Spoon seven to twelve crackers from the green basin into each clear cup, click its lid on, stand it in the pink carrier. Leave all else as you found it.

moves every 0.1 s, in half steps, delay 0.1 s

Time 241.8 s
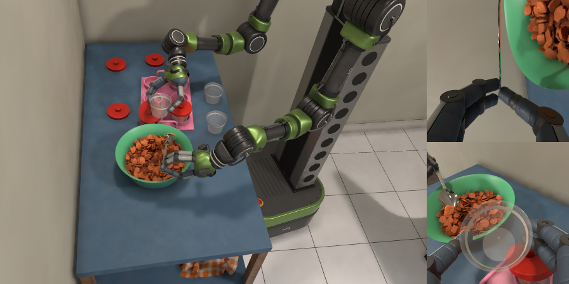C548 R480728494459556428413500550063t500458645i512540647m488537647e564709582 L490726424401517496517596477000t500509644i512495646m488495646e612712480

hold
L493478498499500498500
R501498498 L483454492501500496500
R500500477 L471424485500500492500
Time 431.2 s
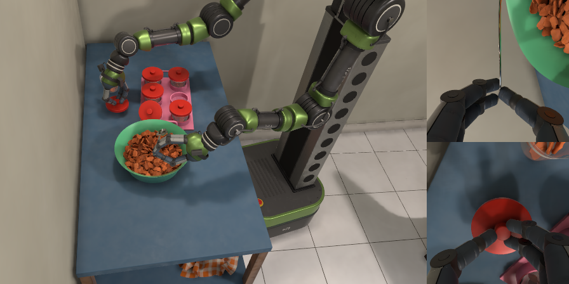C548 R436748517500600502564499577009t500491643i512519646m488515645e526684566 L484720433402518492519590461000t500509644i512495646m488495646e611712483

R462442568509500502500i500483494
R468468560502504499500
R481486540
hold
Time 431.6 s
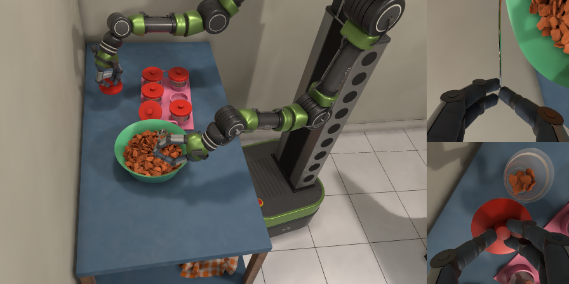C548 R429737528498600507563495577009t500490643i512519646m488515646e522682569 L484720433402518492519590461000t500509644i512495646m488495646e611712483

hold
hold
hold
R500500515504500501500
R498502532509500502500
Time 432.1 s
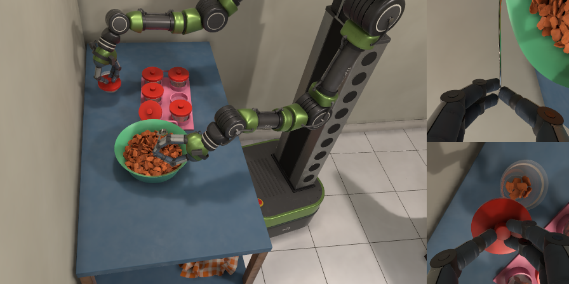C548 R428736531499600507564496577009t500490643i512519646m488515646e521681570 L484720433402518492519590461000t500509644i512495646m488495646e611712483

R493504551513500503500
R491508562514500505500
R489512561511500503500
R491518554509500504500
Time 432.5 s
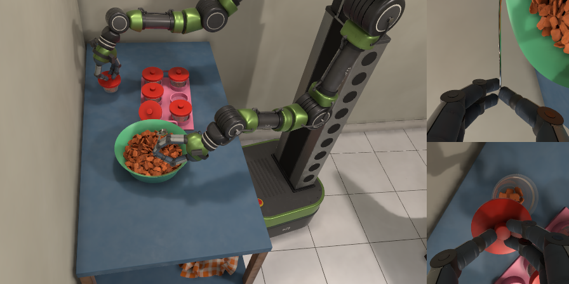C548 R426737537498599513564492576009t500490643i512519646m488515646e521682572 L484720433402518492519590461000t500509644i512495646m488495646e611712483

R495520534
R499520519
R502514508
R501508504
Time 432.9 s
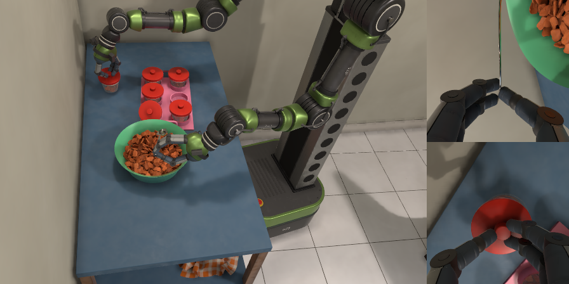C548 R425741545496599516564490576009t500490643i512519646m488515646e522683574 L484720433402518492519590461000t500509644i512495646m488495646e611712483

R502504508
R499500513t500515493m500485494
R500498516
R498498517
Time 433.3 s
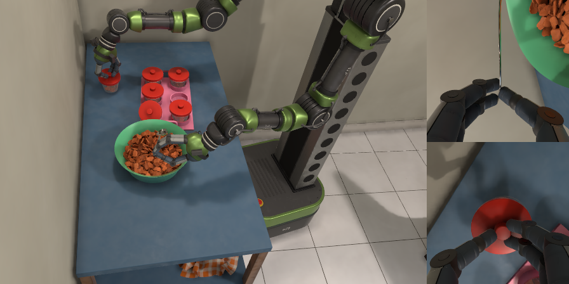C548 R425742546496599517564490576009t500490643i512519646m488515646e522683575 L484720433402518492519590461000t500509644i512495646m488495646e611712483

R500500515495500497500
R499502513489502497500
R501502510483502496500
R500504508479500497500
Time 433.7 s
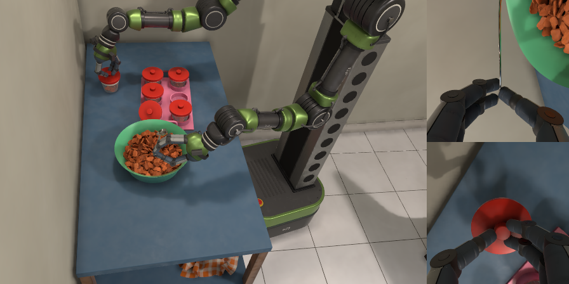C548 R424742548497599514564491576010t500490643i512519646m488515646e521683576 L484720433402518492519590461000t500509644i512495646m488495646e611712483

R502508506479500497500
R502510506481500497500
R503514503
R503518503493500498500t500517492i500482493m500484494
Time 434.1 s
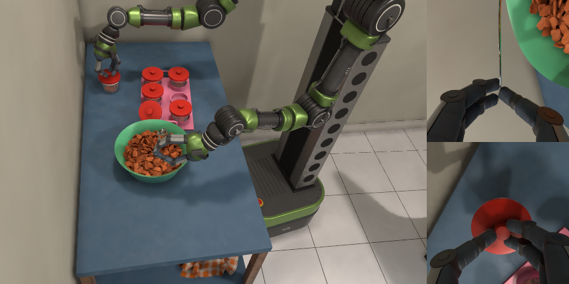C548 R424744549499600501564499577010t500490644i512519646m488515645e520683580 L484720433402518492519590461000t500509644i512495646m488495646e611712483

R504524501t500520489i500480491m500482492
R504530501t500523487i500478490m500480491
R504536501t500524486i500477490m500479490
R506538500t500526485i500478492m500479491
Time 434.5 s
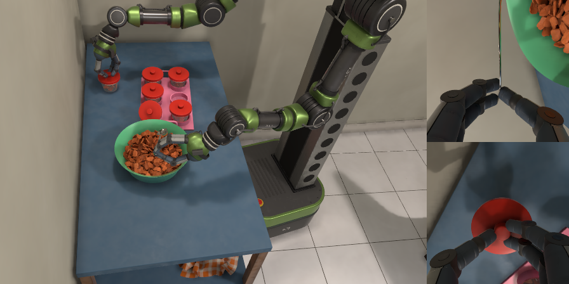C548 R424744549499600500564501577009t500490643i512519645m488514645e519682580 L484719433402517492519590461000t500509644i512495646m488495646e611712483

hold
hold
hold
R504518501
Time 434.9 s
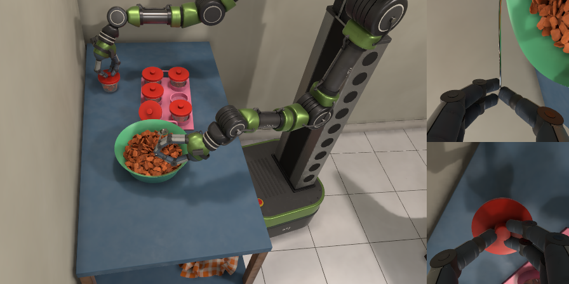C548 R423744549499600500564501577009t500490643i512519645m488515645e519681580 L485719433402517492519590461000t500509644i512495646m488495646e610712483

R502502501
R502488501
R502472501
R504448501
